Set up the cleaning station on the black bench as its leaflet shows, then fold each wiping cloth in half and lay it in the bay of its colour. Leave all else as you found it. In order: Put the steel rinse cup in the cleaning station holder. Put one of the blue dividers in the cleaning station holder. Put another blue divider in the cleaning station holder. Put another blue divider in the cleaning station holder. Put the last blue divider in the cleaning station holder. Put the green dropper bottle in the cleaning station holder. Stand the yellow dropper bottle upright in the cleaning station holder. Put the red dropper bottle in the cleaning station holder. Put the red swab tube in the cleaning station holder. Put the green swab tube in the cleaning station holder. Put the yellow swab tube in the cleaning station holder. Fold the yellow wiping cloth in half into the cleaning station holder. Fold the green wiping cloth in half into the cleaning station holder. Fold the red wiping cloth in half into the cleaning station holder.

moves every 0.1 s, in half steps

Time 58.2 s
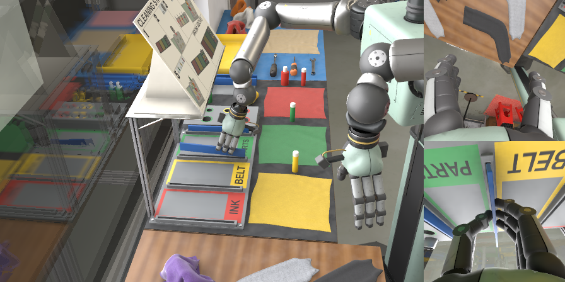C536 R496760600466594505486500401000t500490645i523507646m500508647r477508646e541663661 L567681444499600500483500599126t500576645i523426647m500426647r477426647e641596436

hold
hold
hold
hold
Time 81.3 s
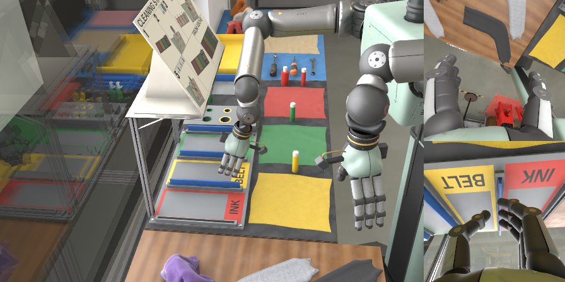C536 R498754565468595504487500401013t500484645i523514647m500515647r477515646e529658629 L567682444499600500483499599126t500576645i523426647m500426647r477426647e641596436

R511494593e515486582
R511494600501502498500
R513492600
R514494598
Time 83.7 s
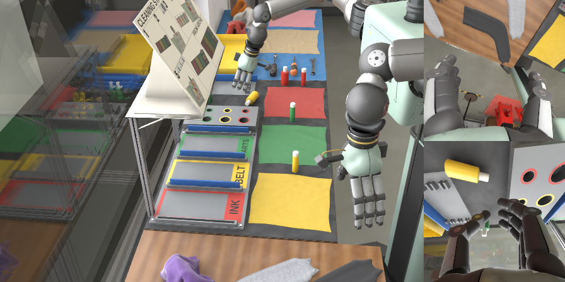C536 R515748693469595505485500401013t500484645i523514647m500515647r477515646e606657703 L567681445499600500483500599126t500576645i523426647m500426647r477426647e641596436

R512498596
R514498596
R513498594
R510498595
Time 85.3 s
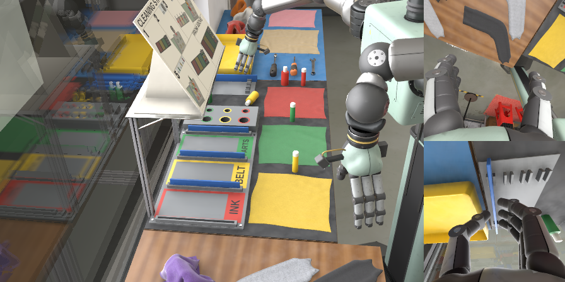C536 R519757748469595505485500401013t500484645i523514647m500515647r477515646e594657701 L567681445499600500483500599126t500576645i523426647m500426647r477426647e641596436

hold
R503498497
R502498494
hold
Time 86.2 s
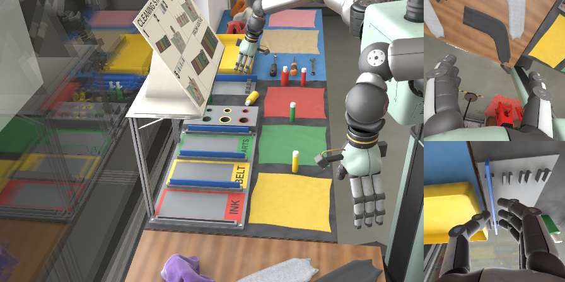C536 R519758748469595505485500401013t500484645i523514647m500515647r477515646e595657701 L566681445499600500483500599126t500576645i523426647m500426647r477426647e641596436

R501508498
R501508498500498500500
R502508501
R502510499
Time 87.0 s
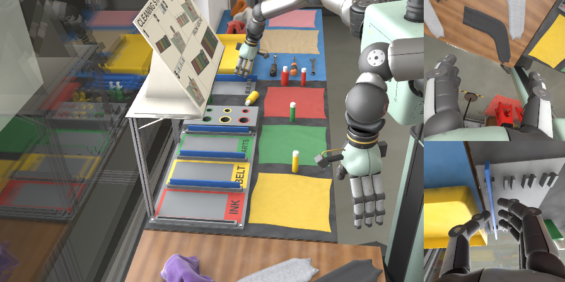C536 R518763748469595505486500401013t500484645i523514647m500515647r477515646e592658701 L566681445499600500483500599126t500576645i523426647m500426647r477426647e641596436

R502508499
R502510499
R502510499
R502508499
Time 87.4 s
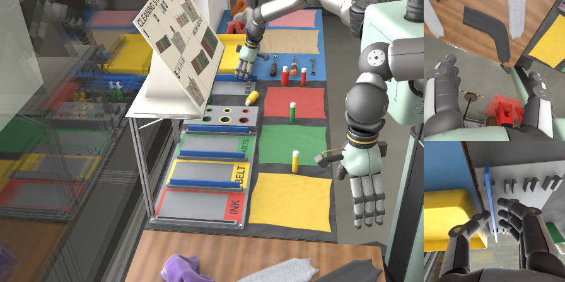C536 R518765748470595505486500401013t500484645i523514647m500515647r477515646e591659700 L566681445499600500483500599126t500576645i523426647m500426647r477426647e641596436

R500508500498500501500
R502506499
hold
hold
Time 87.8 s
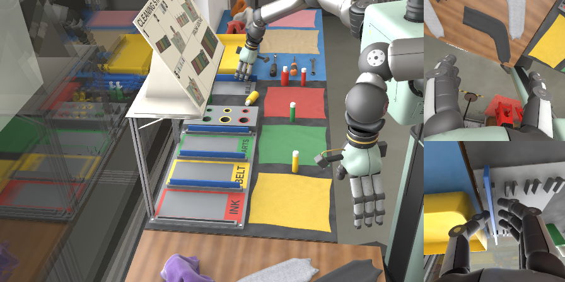C536 R518767748469595503486499401013t500484645i523514647m500515647r477515646e590660700 L566681445499600500483500599126t500576645i523426647m500426647r477426647e641596436

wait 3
R502496501
hold
R502496499
hold
hold
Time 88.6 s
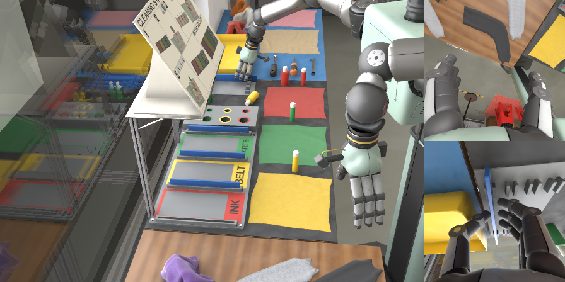C536 R518767748469595504486499401013t500484645i523514647m500515647r477515646e590660700 L566681445499600500483500599126t500576645i523426647m500426647r477426647e641596436

Rt500502500i500498500m500497500r500499500
Rt500505500i500495500m500495500r500496500
Rm500494500
Rt500505500i500495500m500494500r500496500
Rt500505500i500495500m500494500r500496500
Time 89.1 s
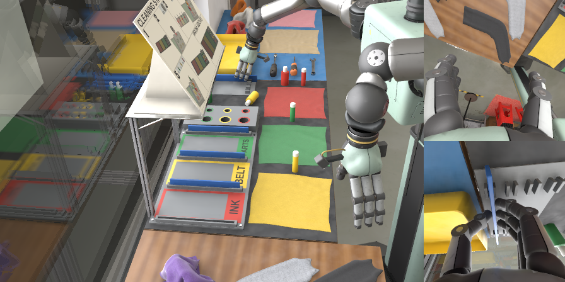C536 R518767748469595504486499401004t500488645i523510647m500509647r477511646e590660700 L566681445499600500483500599126t500576645i523426647m500426647r477426647e641596436

Rt500499500i500495500m500499500r500496501
Rt500501500i500498500m500498499r500501500
Rt500512495i500495498m500493497r500496498
Rt500523489i500491495m500488495r500491495
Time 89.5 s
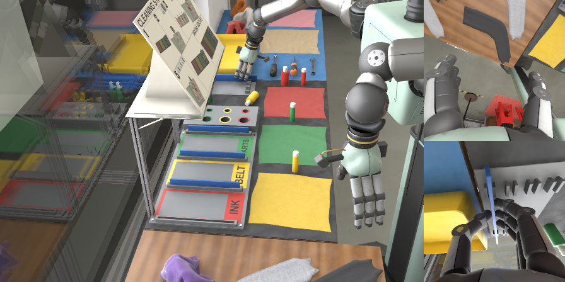C536 R518767748469595504486499401002t500488645i523507647m500508647r477509647e590660700 L566681445499600500483500599126t500576645i523426647m500426647r477426647e641596436

Rt500528484i500487493m500485493r500487494
Rt500526484m500484492r500487494
Ri500486493r500486494
Rt500525485
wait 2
R501488498
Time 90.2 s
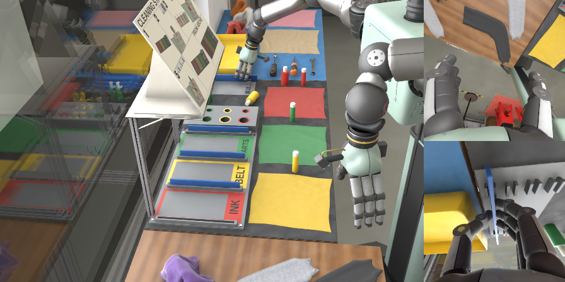C536 R518767748469595504486499401000t500490645i523507646m500508647r477509646e590660700 L566681445499600500483500599126t500576645i523426647m500426647r477426647e641596436

R501480498
R502472499502500501500
R504468499
R503464497
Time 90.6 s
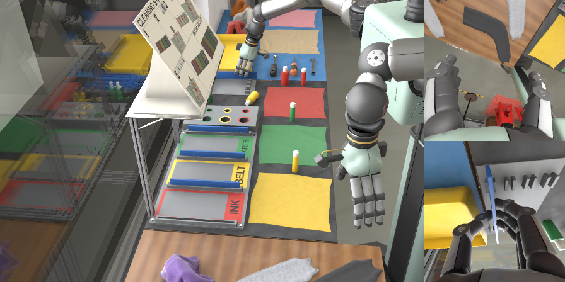C536 R518762748469595504486500401000t500490645i523507646m500508647r477509646e592658701 L566681445499600500483500599126t500576645i523426647m500426647r477426647e641596436

R502462494
R504456489
R504450480
R505444464501500498500
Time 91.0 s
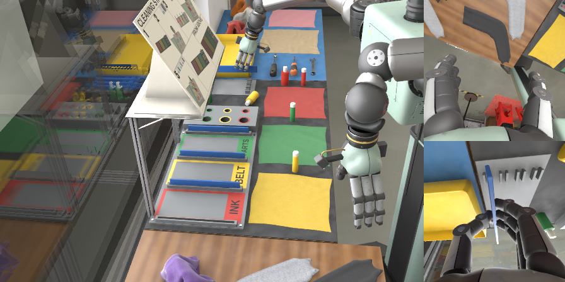C536 R518753746469595504486500401000t500490645i523507646m500508647r477509646e598656702 L566681445499600500483500599126t500576645i523426647m500426647r477426647e641596436

R504442447
R501452429
R500468418e535506502
R494482410
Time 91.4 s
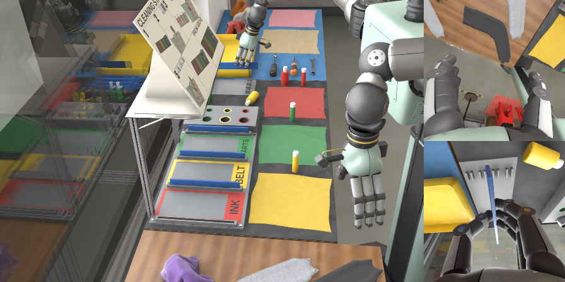C536 R518743731470595505486501401000t500490645i523507646m500508647r477509646e607656704 L567681445499600500483500599126t500576645i523426647m500426647r477426647e641596436

R492492403
R493498401500500500500
R493498401
R493498400
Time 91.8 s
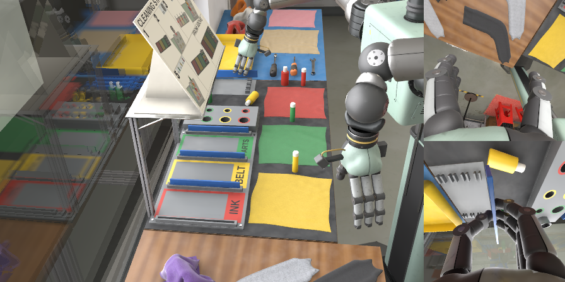C536 R516743710470595505486501401000t500490645i523507646m500508647r477509646e609656704 L566681445499600500483500599126t500576645i523426647m500426647r477426647e640596436

R493498401
R491498401
R491500399
R493500400
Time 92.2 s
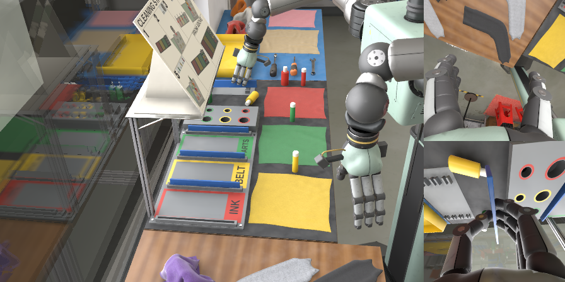C536 R514743688469595505486501401000t500490645i523507646m500508647r477509646e604655703 L567681445499600500483500599126t500576645i523426647m500426647r477426647e641596436

R493502401
R492506403
R490510403
R490514403e430498483
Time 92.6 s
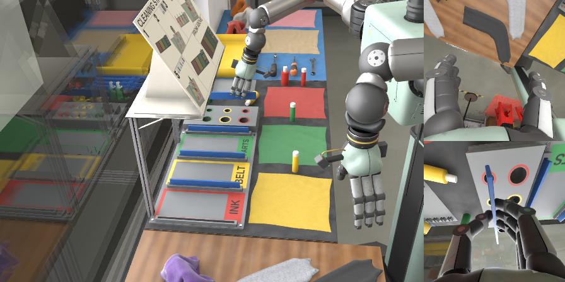C536 R511744666469595505486501401000t500490645i523507646m500508647r477509646e592655701 L567681445499600500483500599126t500576645i523426647m500426647r477426647e641596436

R490518405e424496475
R490518403499498502500e420492469
R490516409e426498469
R496506446
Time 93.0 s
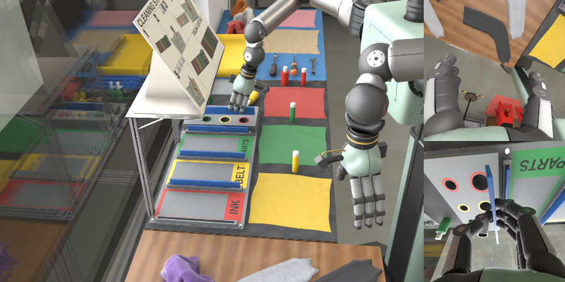C536 R508749646469595505486501401000t500490645i523507646m500508647r477509646e576654694 L566682445499600500483500599126t500576645i523426647m500426647r477426647e641596436

R501502482
hold
R503498503
hold
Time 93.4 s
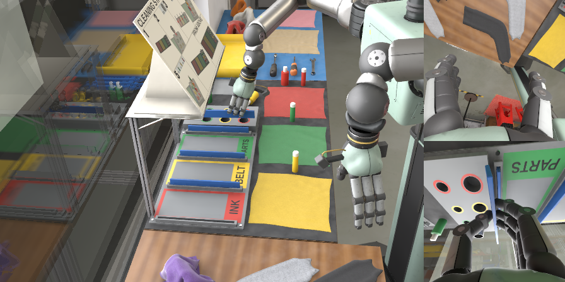C536 R508749644469595505486500401000t500490645i523507646m500508647r477509646e574655694 L567681445499600500483500599126t500576645i523426647m500426647r477426647e641596436

hold
R500498500
R499498502
hold
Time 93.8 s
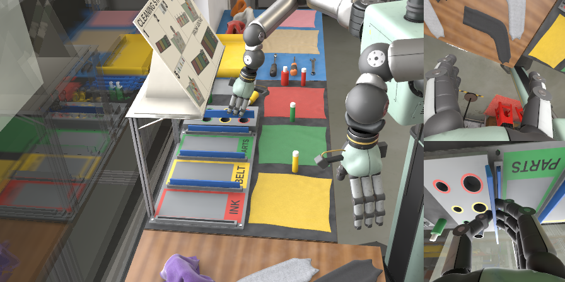C536 R508749644469595505487500401000t500490645i523507646m500508647r477509646e574655694 L566681445499600500483500599126t500576645i523426647m500426647r477426647e641596436

hold
hold
R498506458
R492512416
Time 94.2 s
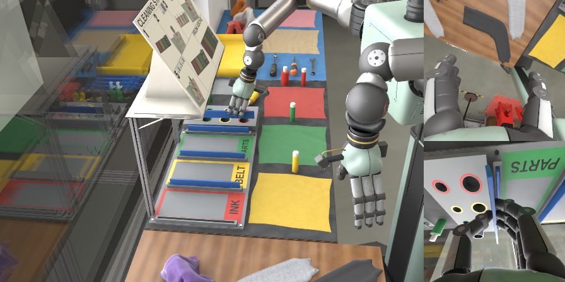C536 R508750641469595504486500401000t500490645i523507646m500508647r477509646e571655692 L567681445499600500483500599126t500576645i523426647m500426647r477426647e641596436

R489512398501500502500
R489506400e418500435
R491502399500500500500e417496429
R493498401e426502421
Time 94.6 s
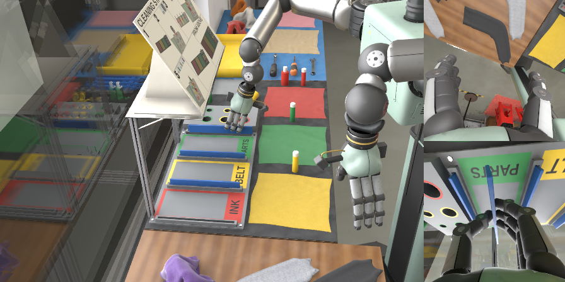C536 R504752619468595505486501401000t500490645i523507646m500508647r477509646e553655678 L566681444499600500483500599126t500576645i523426647m500426647r477426647e641596436

R493498401e431504418
R490500403e437500414
R490500403
R491498401
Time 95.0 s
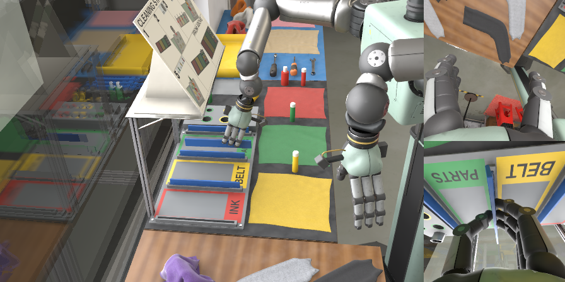C536 R502752597468595505486501401000t500490645i523507646m500508647r477509646e539656659 L566681444499600500483500599126t500576645i523426647m500426647r477426647e641596436

R492500403e456496405
R491498401e458482397
R490498405499500502500e469492403
R488500404e477502405
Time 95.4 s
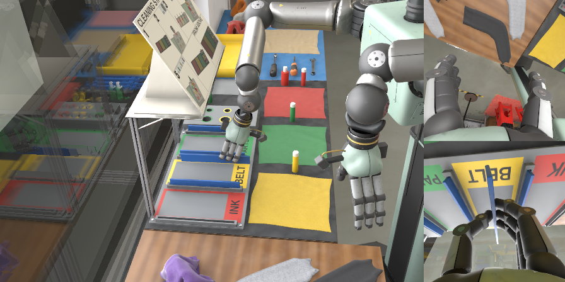C536 R499752575467594505486501401000t500490645i523507646m500508647r477509646e530654637 L567682444499600500483500599126t500576645i523426647m500426647r477426647e641596436

R485500405499500504500e485508405
R484500403e490508403
R485502405501498504500
R485500407501498504500
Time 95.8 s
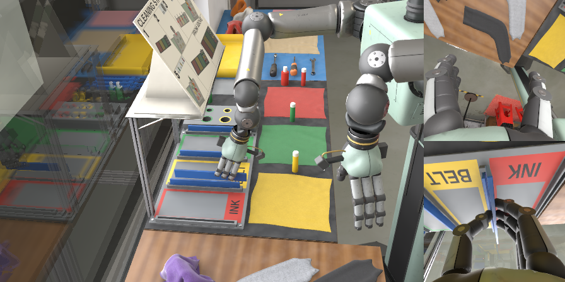C536 R494753554465594505487501401000t500490645i523507646m500508647r477509646e528656616 L567682444499600500483500599126t500576645i523426647m500426647r477426647e641596436

R485502405499500504500
R486502408499500504500
R485502412499500504500
R483506419501500504500
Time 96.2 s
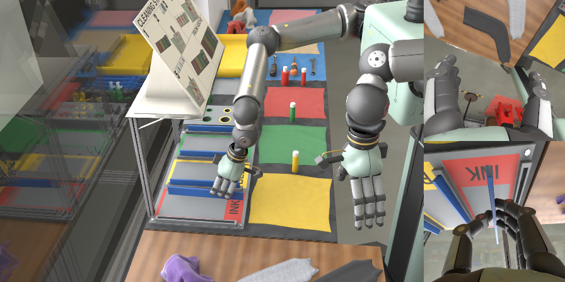C536 R490754533463593506487501401000t500490645i523507646m500508647r477509646e531659595 L567682444499600500483500599126t500576645i523426647m500426647r477426647e641596436

R479514433
R475520451499498504500
R478520470
R483514486
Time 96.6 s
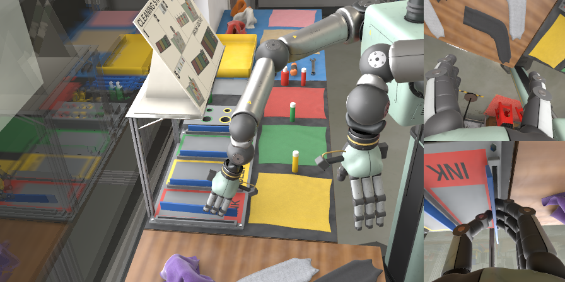C536 R485758521462592506487501401000t500490645i523507646m500508647r477509646e537663580 L567682444499600500483500599126t500576645i523426647m500426647r477426647e641596436

R493506496
hold
hold
hold
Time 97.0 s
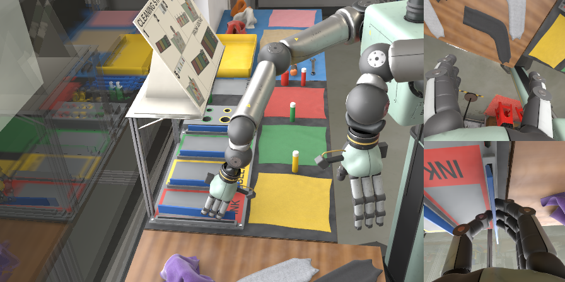C536 R484759520461592505487501401000t500490645i523507646m500508647r477509646e538664578 L567681444499600500483500599126t500576645i523426647m500426647r477426647e641596436

hold
hold
R503496505
R502496507
hold
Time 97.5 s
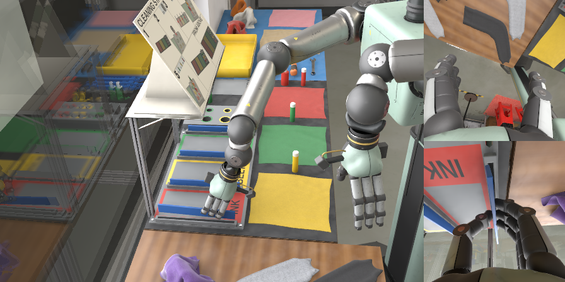C536 R484759521461592505487501401000t500490645i523507646m500508647r477509646e537664579 L567681444499600500483499599126t500576645i523426647m500426647r477426647e641596436

hold
hold
R501500502498502501500
R498504501494502500500
R495506503491500501500
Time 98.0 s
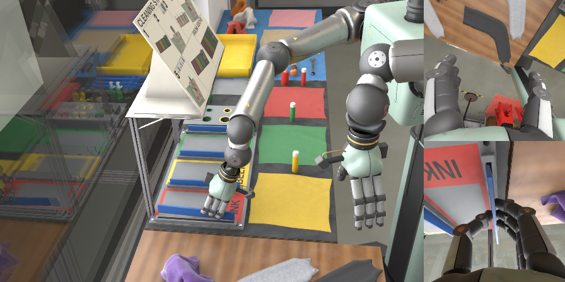C536 R483760520461592503487498401000t500490645i523507646m500508647r477509646e537665580 L567682444499600500483499599126t500576645i523426647m500426647r477426647e641596436

R498504506493500502500
R501504504
R504506501
R502506501
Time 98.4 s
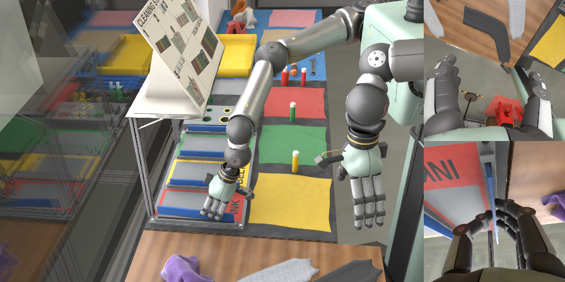C536 R483761520460592501486495401000t500490645i523507646m500508647r477509646e536666583 L567681444499600500483500599126t500576645i523426647m500426647r477426647e641596436

R501506502
R503508503499500498500
R501506504
R501504504499500498500
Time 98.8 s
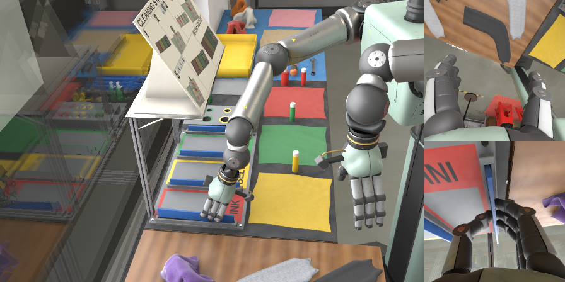C536 R482763520462592501486495401000t500490645i523507646m500508647r477509646e536667582 L567681444499600500483499599126t500576645i523426647m500426647r477426647e641596436

R501504504499500496500
R501504502499500496500
R501502502499500496500
R501500504
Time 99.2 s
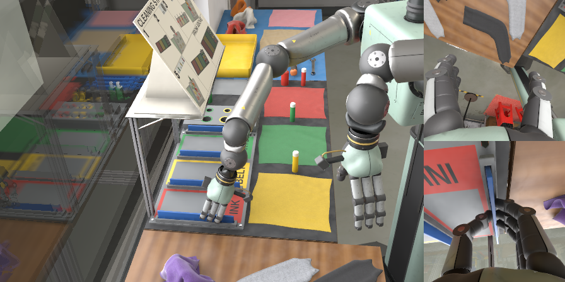C536 R482764521465594500486495401000t500490645i523507646m500508647r477509646e537668582 L567682444499600500483499599126t500576645i523426647m500426647r477426647e641596436

R501500504501500498500
R501500504499500498500
R501500504499500498500
R501502504501500498500
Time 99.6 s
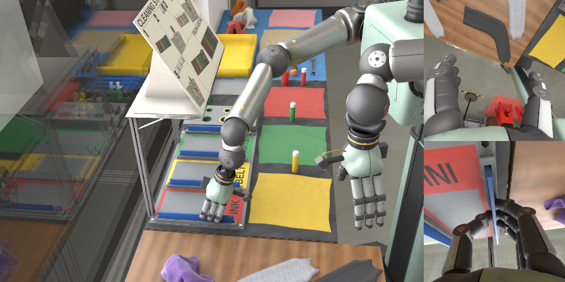C536 R482765521467594500486495401000t500490645i523507646m500508647r477509646e537668582 L567681444499600500483500599126t500576645i523426647m500426647r477426647e641596436

hold
R501498502500500500500
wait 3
R503498503
hold
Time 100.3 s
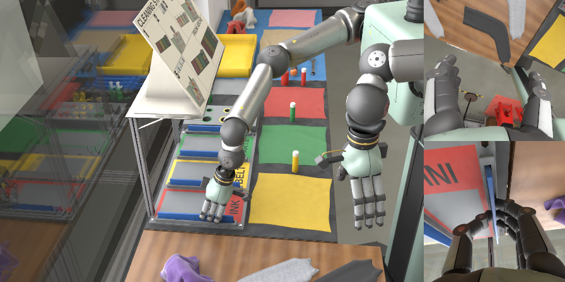C536 R482765521467594500486495401000t500490645i523507646m500508647r477509646e537668581 L567682444499600500483500599126t500576645i523426647m500426647r477426647e641596436

Rt500521489i500487494m500486494r500488495
Rt500509496i500495498m500494498r500495498
R503496503t500499500i500501500m500501500r500501500
R503494503
R503492503r500501500
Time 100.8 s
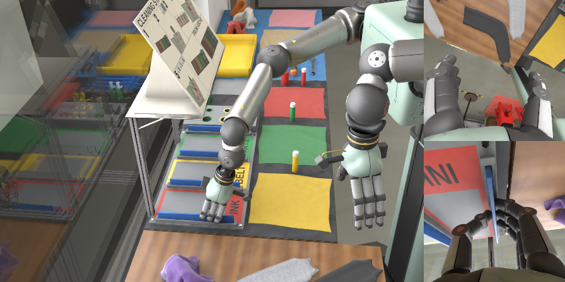C536 R482764521467594500486495401004t500488645i523509647m500509647r477510647e537668581 L567682444499600500483500599126t500576645i523426647m500426647r477426647e641596436

R508488500t500500499i500501500m500501500r500501500
R515484500t500499500i500502500m500502500r500502500
R523478501t500495499i500506499m500506499r500505499
R529470502t500495500i500505500r500504500
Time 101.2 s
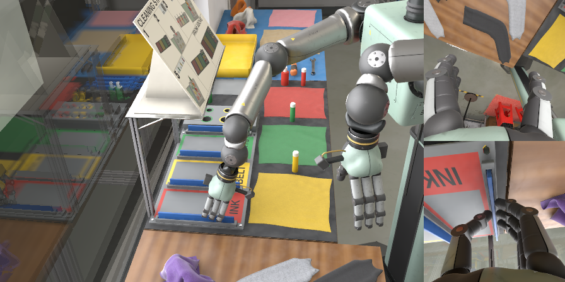C536 R485761520467594500486495401007t500487645i523511646m500512647r477512646e536666583 L567682444499600500483499599126t500576645i523426647m500426647r477426647e641596436

R534462506t500497500
R539458510502500501500m500501500
R527468508
R513486504
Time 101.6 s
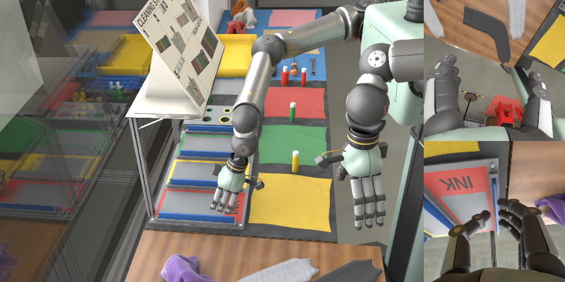C536 R492754521466594500486495401014t500484645i523514647m500515646r477515646e534662587 L567681444499600500483499599126t500576645i523426647m500426647r477426647e641596436

hold
hold
hold
hold
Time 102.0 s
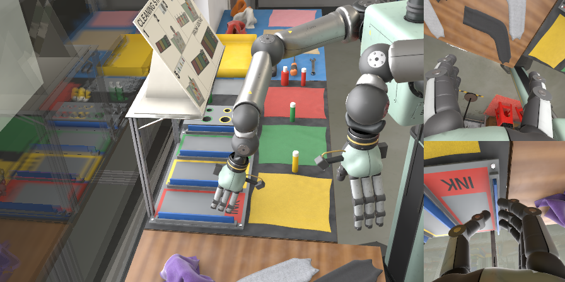C536 R492754521467594500486495401014t500484645i523514647m500515646r477515646e534662587 L566682444499600500483499599126t500576645i523426647m500426647r477426647e641596436

R505498525t500497500i500503500m500503500r500503500
R510496549t500493500i500507500m500506500r500506500
R513496575t500490500i500510500m500509500r500509500
R514496590502500501500t500489500i500511500m500511500r500511500e481478576
